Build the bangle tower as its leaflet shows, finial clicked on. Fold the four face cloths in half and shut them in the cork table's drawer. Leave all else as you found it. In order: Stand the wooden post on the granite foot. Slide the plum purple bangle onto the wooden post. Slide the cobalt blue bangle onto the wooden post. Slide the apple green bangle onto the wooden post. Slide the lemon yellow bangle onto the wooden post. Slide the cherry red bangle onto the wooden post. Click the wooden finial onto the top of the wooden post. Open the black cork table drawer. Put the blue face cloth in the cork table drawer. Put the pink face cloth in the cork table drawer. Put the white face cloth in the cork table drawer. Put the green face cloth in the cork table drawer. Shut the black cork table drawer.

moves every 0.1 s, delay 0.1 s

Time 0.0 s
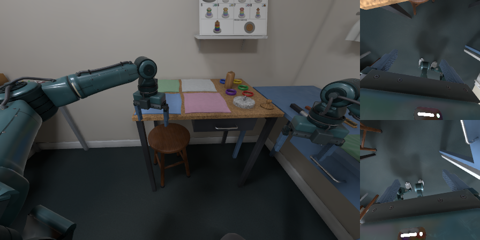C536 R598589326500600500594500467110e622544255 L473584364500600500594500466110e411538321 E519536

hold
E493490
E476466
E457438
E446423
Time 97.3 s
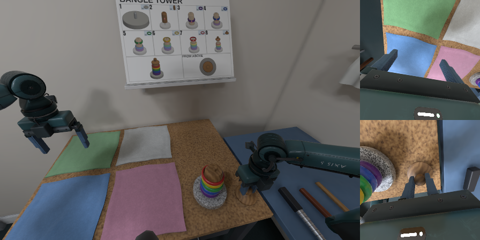C535 R560618313500600500598500520027e625551278 L407584330500600501598500520110e376539261 E488535

R499459500
R499454500
R499454500e500488503
R498454500
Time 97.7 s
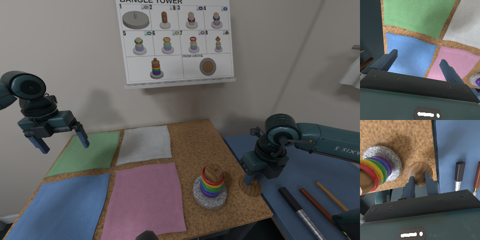C535 R559600313499600500598500520027e625546278 L407584330500600501598500520110e376539261 E488535

R497454500
R490458501500499499500
R480463502
R468476504500500500500
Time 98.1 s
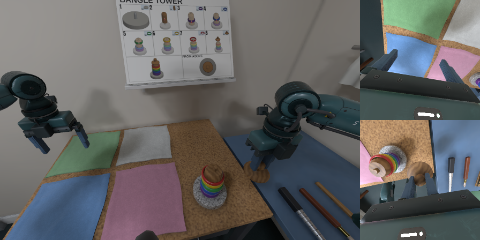C535 R556582313500600501598500521027e621544286 L407584330500600501598500520110e376539261 E488535

R459490505
R455499504e465499542
R455502504e465492537
R461506503e470493529
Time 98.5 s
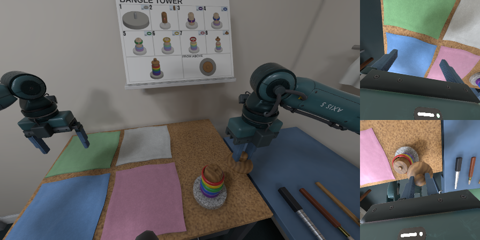C535 R539577315500600500598500521027e607543303 L407584330500600501598500520110e376539261 E488535

R471510502e477499519
R483512502
R491512501
hold
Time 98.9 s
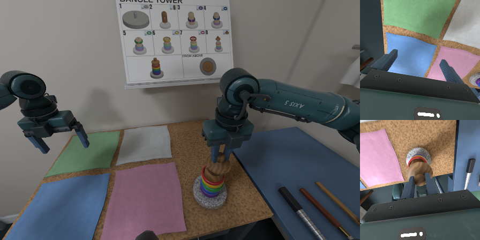C535 R528581316500600500598500521027e600543308 L407584330500600501598500520110e376539261 E488535

R499503500
hold
hold
hold
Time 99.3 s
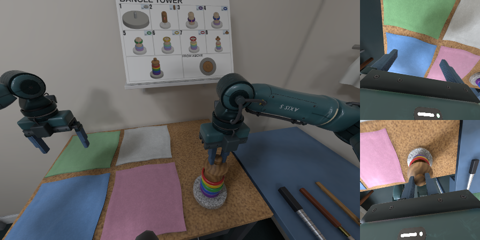C535 R527582316500600500598500521027e600544309 L407584330500600501598500520110e376539261 E488535

R501501500
R500503500
R500504500
R500504500
R500505500
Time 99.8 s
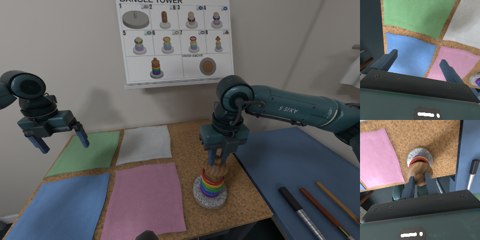C535 R527584316500600500598500521027e601545308 L407584330500600501598500520110e376539261 E488535

R500505500
R500504500
R500504500
R500504500
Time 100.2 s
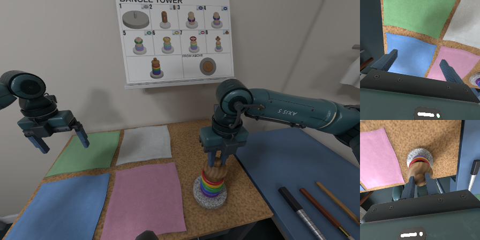C535 R527586316500600500598500521027e601545308 L407584330500600501598500520110e376539261 E488535

R500504500
R500500500
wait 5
R500501500
R501504500
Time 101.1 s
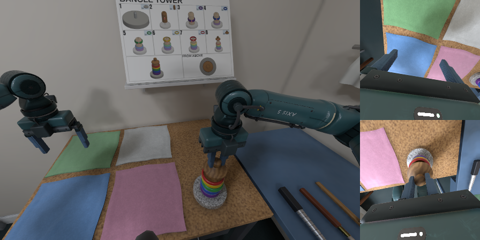C535 R527586316500600500598500521027e601546308 L407584330500600501598500520110e376539261 E488535

R501506500
R501508500
R500509500499500499500
R501509500
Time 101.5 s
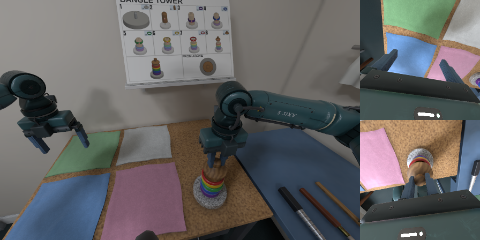C535 R527586316500600501598500521027e601546309 L407584330500600501598500520110e376539262 E488535

R501510500
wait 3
R501511500
hold
R501510500
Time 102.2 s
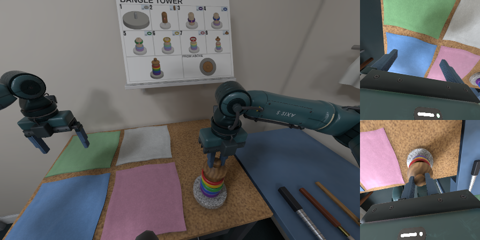C535 R527587317500600501598500521027e601546309 L407584330500600501598500520110e376539262 E488535

hold
R501510500
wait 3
R501504500
R501506500
hold
R501504500
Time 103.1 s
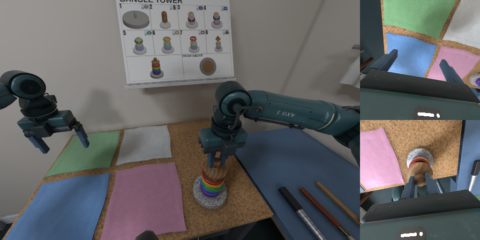C535 R527587316500600500598500521027e601546309 L407583330500600501598500520110e376539262 E488535

R501503500
R501501500
R501500500
R501499500
hold
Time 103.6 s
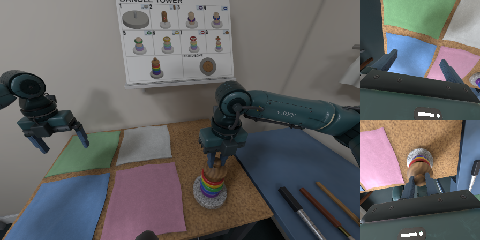C535 R527586316500600500598500521027e601546308 L407584330500600501598500520110e376538261 E488535

hold
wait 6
R500500499500500499519
hold
R500500500
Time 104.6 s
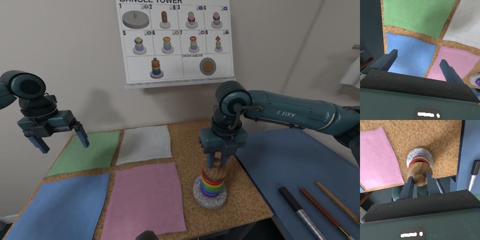C535 R527586316500600500598500521042e600546308 L407584330500600501598500520110e376539261 E488535

hold
hold
hold
R500491500
R500481500500500501500
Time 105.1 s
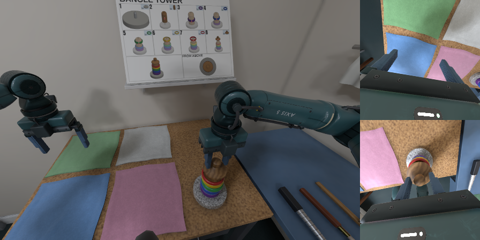C535 R527586316501600500598499521046e600545309 L407584330500600501598500520110e376539261 E488535

R500476500
R500478500e499485501 Le500501500
R500487500e500488500
R500496500
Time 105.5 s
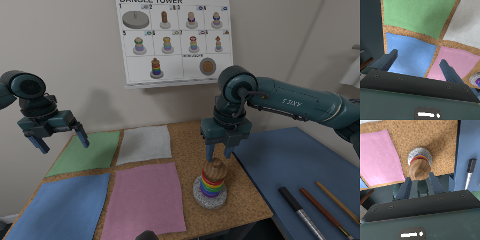C535 R527577316499600500598500521046e600540309 L407584330500600501598500520110e376539261 E488535

hold
hold
hold
B495502500
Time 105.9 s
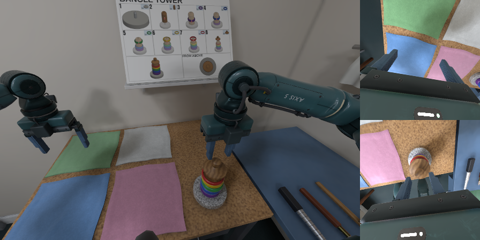C535 R527576316500600500598500521046e600540309 L407584330500600501598500520110e376539261 E488535

B485504500
B474508499
B464511499
B456514499
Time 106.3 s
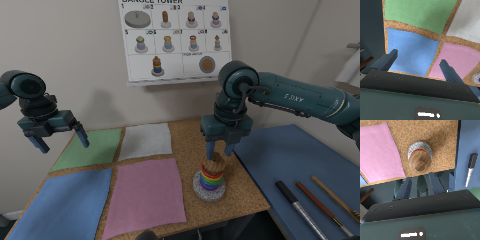C535 R527577316500600500598501521046e600540309 L407584330500600500598500520110e376539261 E488535

B449516499
B442518499
B438519498
B436520498
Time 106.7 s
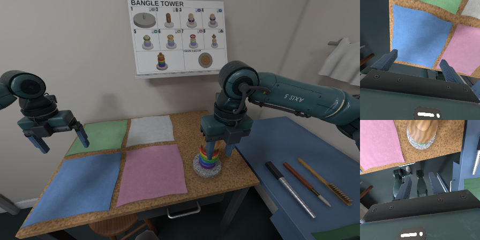C535 R527576316500600500598500521046e600540309 L407584330500600501598500520110e376539262 E488535

B435520498
B435520499
B438519499
B443518499
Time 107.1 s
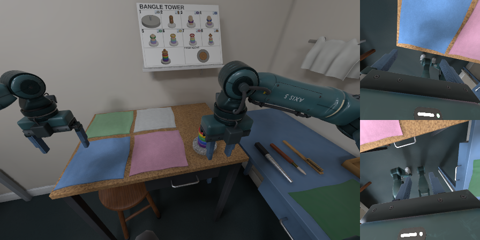C535 R527576316500600500598500521046e600540309 L407583330500600501598500520110e376539262 E488535

B449516499
B456514499
R500500501 B464511499
B474508499
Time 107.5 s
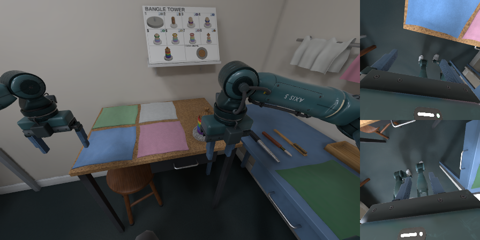C535 R527576316500600500598500521046e600540309 L407583330500600501598500520110e376539262 E488535

B485504500
hold
hold
R498504503501503501500 B500500500
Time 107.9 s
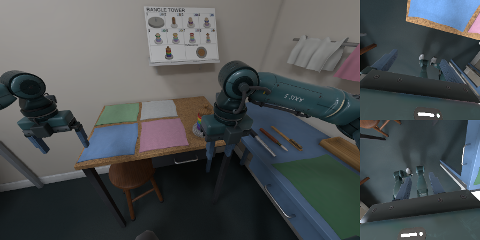C535 R527576316500600500598500521046e600540309 L407584330500600501598500520110e376539261 E488535

R496508504503507502500
R494512506505511504500
R492516508507514505497
R491517510507515505500
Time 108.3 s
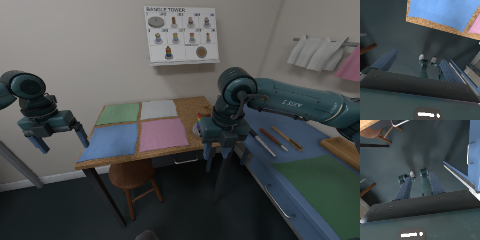C535 R525581319495600507600504506045e600542308 L407584330500600501598500520110e376539261 E488535

R491517510507515506500
R491517510508515506500
R492517510508515505500
R491516510507515505500
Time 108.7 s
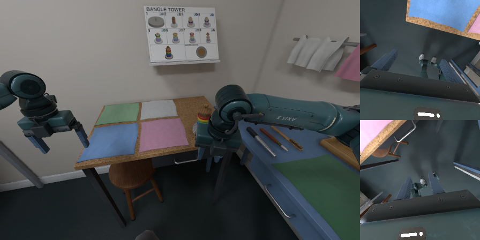C535 R521589323491598520598512485043e600546308 L407584330500600501598500520110e376539261 E488535

R492517510507515506500
R492517510507515506500
R492516509507515506497
R491516509508515505500
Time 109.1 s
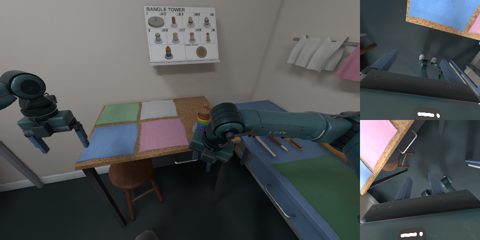C535 R518596327489594532591523465040e599551309 L407584330500600501598500520110e376539261 E488535

R492516510508515505500
R493517510507515505500
R493516510507516506500
R493516510507516506500
